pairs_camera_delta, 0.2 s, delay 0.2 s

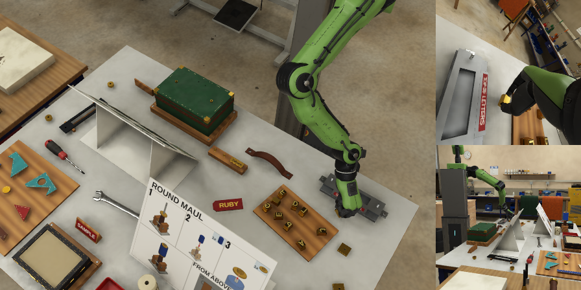R 399 213 1435, -20 60 77, 38 78 -50, 9, tips 15 29 124, 15 61 125, 7 44 69, -10 40 61. Base. Camera 2150, -1 -58 -81

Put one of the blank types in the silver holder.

position x=+17 y=-24 z=-28 rotation rx=-5.7 ry=+8.0 rz=+13.4 grip=-9 thumb thumb_x=+1 thumb_y=+12 thumb_z=-3 index index_x=+2 index_y=-12 index_z=-3 middle middle_x=+0 middle_y=+0 middle_z=-3 ring ring_x=+0 ring_y=+1 ring_z=-3 | base forward=+0 left=+0 turn_left=+0.0
